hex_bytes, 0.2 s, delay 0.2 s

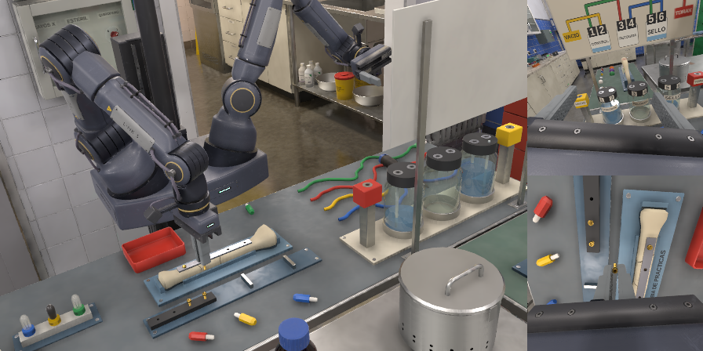R -190 656 891, 0 100 0, -62 0 78, 8. L 314 442 1376, 48 8 -88, -86 28 -44, 110. Base. Camera 741, -4 47 88, 100 9 0

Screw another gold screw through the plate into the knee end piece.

69B7B37FF7FC801271FFF800800800800800800000800800800
